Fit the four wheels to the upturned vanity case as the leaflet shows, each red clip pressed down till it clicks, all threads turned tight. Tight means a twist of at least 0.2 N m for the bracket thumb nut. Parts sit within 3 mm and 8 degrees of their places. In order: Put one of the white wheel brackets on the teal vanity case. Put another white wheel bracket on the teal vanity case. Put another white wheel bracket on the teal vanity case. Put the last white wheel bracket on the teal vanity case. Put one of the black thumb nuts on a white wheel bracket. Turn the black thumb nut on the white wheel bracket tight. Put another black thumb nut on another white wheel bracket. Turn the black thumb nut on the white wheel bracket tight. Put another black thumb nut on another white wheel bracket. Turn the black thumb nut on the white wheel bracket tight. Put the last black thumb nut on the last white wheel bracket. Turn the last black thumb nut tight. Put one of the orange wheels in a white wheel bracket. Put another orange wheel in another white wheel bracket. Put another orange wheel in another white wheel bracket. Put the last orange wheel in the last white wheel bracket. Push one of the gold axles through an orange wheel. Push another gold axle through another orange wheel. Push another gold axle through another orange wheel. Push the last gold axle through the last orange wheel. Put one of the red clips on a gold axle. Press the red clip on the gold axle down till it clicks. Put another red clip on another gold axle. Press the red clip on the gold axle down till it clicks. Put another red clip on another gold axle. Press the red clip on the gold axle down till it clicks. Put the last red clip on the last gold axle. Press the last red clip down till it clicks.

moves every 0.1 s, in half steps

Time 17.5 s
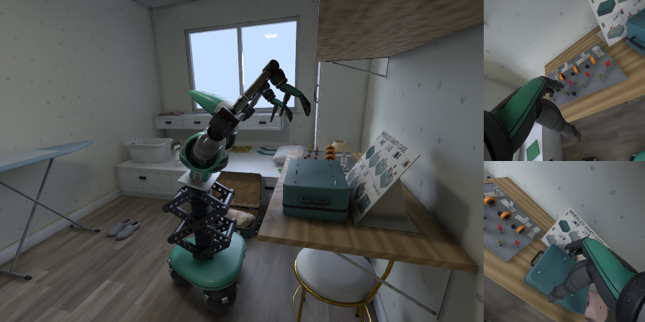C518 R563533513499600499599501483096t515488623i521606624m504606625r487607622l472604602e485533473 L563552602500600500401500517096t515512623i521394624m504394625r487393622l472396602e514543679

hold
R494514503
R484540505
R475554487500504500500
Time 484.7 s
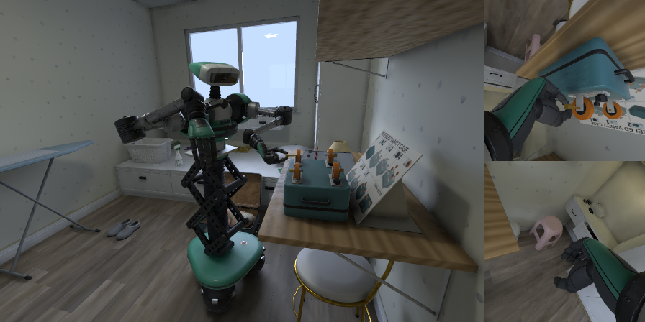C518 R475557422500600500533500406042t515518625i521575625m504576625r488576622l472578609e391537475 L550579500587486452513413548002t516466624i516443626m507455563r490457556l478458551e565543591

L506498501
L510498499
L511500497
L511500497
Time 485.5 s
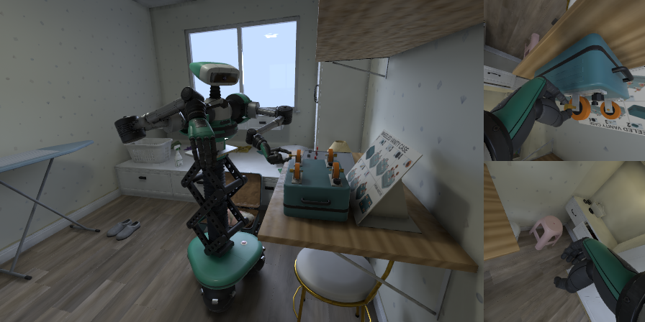C518 R475557422500600500533500406042t515518625i521575625m504576625r488576622l472578609e391537475 L554579498587486452513413548002t516466624i516443626m507455563r490457556l478458551e566543593

L511498497
L512500500
L513500498
L511500497
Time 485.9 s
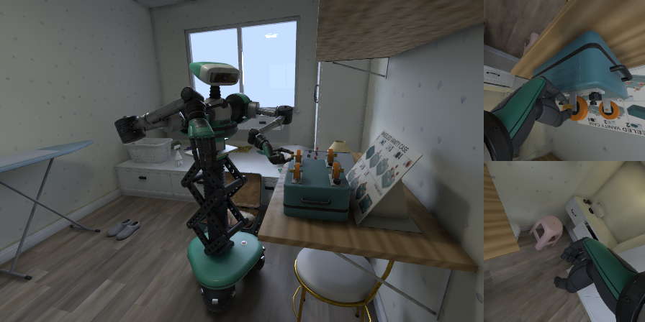C518 R475557422500600500533500406042t515518625i521575625m504576625r488576622l472578609e391537475 L556579498587486452513414548002t516466624i516443626m507455563r490457556l478458551e567542594

L511498497
L508498498
L500498500
hold
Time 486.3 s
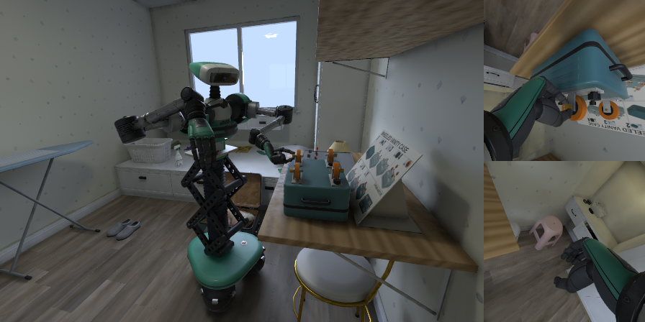C518 R475556422500600500533500406042t515518625i521575625m504576625r488576622l472578609e391537475 L557579498587486452513413548002t516466624i516443626m507455563r490457556l478458551e567542594

L500500500
hold
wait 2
Lt500489496i502512495
Lt500495499i501505499
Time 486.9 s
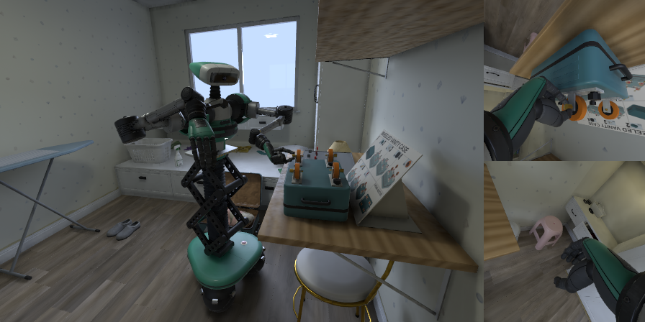C518 R475557422500600500533500406042t515518625i521575625m504576625r488576622l472578609e391537475 L557579498587486452513413548003t516467624i516443626m507455563r490457556l478458551e567542594

Lt500501500i500499500
Lt500501500i500499500
Lt500502500i500498500
Lt500502500
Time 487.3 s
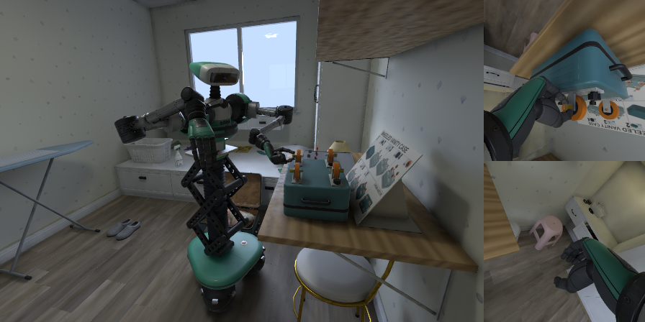C518 R475557422500600500533500406042t515518625i521575625m504576625r488576622l472578609e391537475 L557579498587486452513413548006t516469624i516441626m507455563r490457556l478458551e567542594

Lt500504500i499495500m500500501
Lt500504500i499491499m500499503r500501502l500501504
Lt500502500i499492499m500501506r500502506l500501503
Lt499500500i499497500m500503506r500502504l501502506
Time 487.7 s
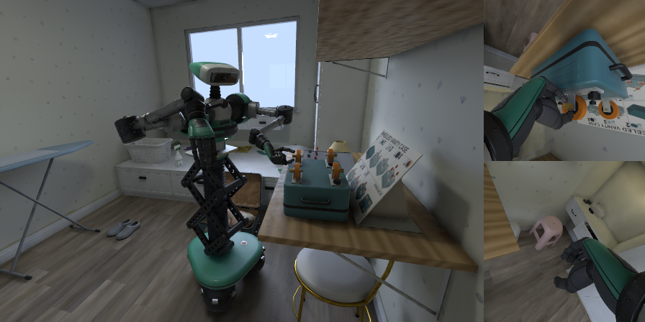C518 R475557422500600500533500406042t515518625i521575625m504576625r488576622l472578609e391537475 L557579498587486452513414549012t516472624i515435625m507455568r490459560l478460554e567542594

Lm500501506r500501506l501501504
L494500503m500500505r500501505l500500503
L487498507m500500502r500501504l500500502
L484496509i500501500m499500502
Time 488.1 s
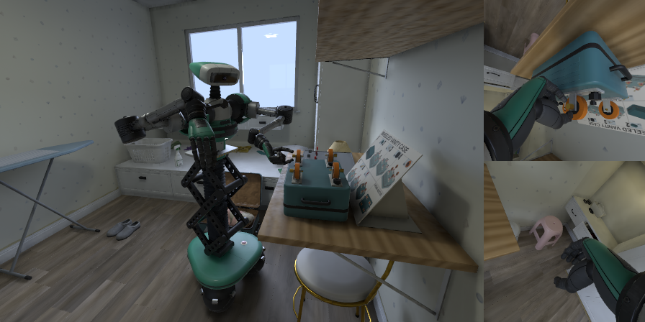C518 R475557422500600500533500406042t515518625i521575625m504576625r488576622l472578609e391537475 L555579499587486452513413548012t515472624i515434626m507457573r490460565l478461559e567542594

L485496510r500500501
L489496508l501500501
Lm500500501
hold
Lt500499500i500503500
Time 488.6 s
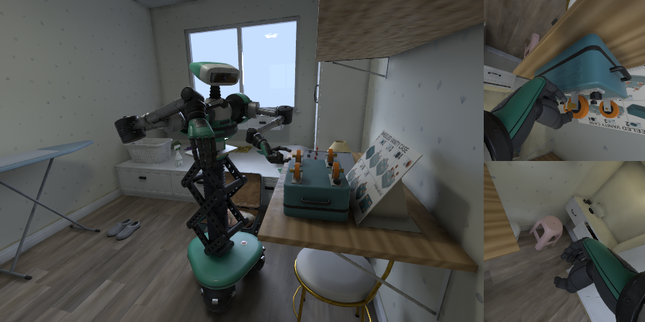C518 R475557422500600500533500406042t515518625i521575625m504576625r488576622l472578609e391537475 L554578500587486452513413548011t515472624i515434626m506457574r490460566l479461560e567543594

Lt500496500i501506500
Lt500496500i501507500
Lt500496500i501507499
Lt500496500i501506500
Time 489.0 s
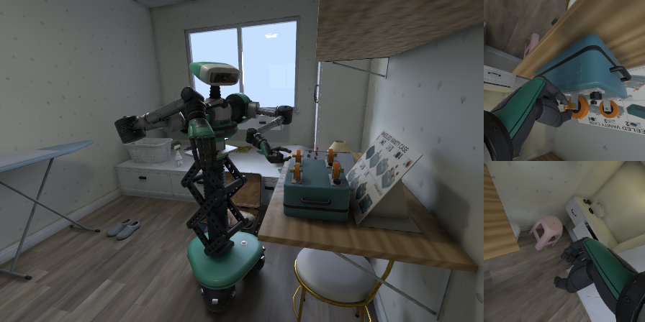C518 R475557422500600500533500406042t515518625i521575625m504576625r488576622l472578609e391537475 L554578500587486452513413548003t515467624i516443625m506457574r490460566l479461560e567543594

Li501505500
Lt499496500i500505500
Lt500496500i500505499
Lt500496500
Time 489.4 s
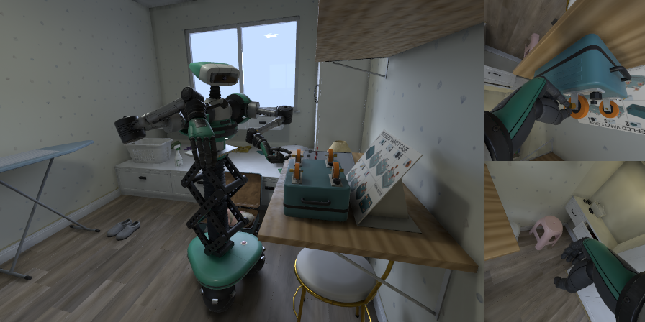C518 R475557422500600500533500406042t515518625i521575625m504576625r488576622l472578609e391537475 L554578500587486452513413548000t515463624i516448626m506457574r490460566l479461560e567543594

Lt500496500
Lt500496500
Lt500495500i500501500
Lt501496499i501504499
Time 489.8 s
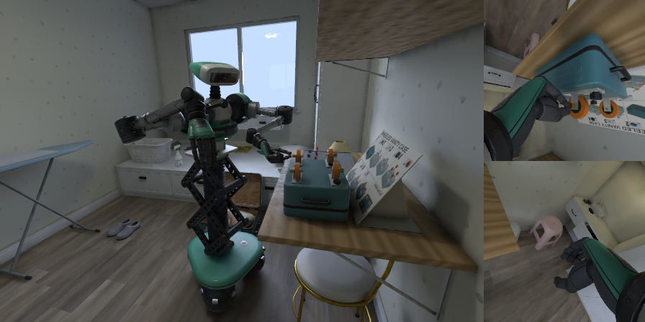C518 R475557422500600500533500406042t515518625i521575625m504576625r488576622l472578609e391537475 L554578500587486452513413548000t515460625i516448626m506457574r490460566l479461560e567543594

Lt501495498i501506498m500500498r500500498l500500498
Lm500500497r500500497
Lm500500497l500500497
L503500499m500500497r500500497
L507500499m500500497r499499498l500499498
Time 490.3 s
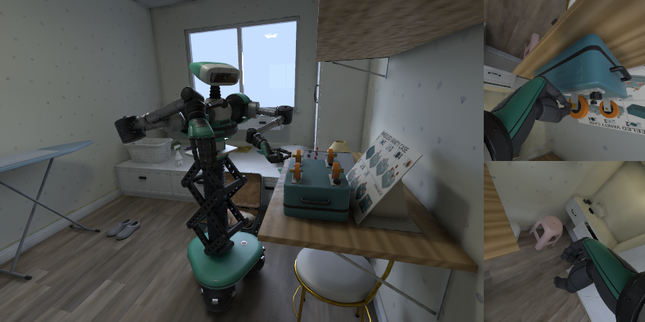C518 R475557422500600500533500406042t515518625i521575625m504576625r488576622l472578609e391537475 L554578500587486452513413548000t515460624i517449625m506457571r491460563l479461557e567543594

L508500498t500495499
L508498498r500499499
L500500500i501504499
hold
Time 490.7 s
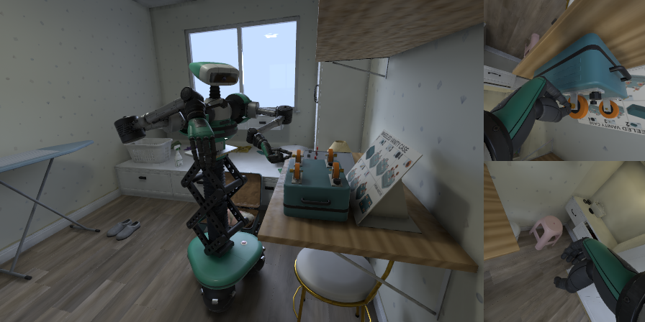C518 R475556422500600500533500406042t515518625i521575625m504576625r488576622l472578609e391537475 L554578500587486452513414548000t515460625i517449625m506457569r490459561l479460555e567543594

Lt501496498
L502498501
Lt500496498
hold
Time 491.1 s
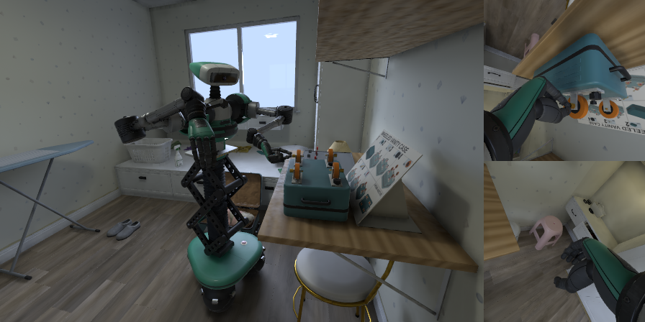C518 R475557422500600500533500406042t515518625i521575625m504576625r488576622l472578609e391537475 L554578500587486452513413548000t515460624i517449626m506457569r490459561l479460555e567543594

hold
hold
Li501503499
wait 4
L488482505
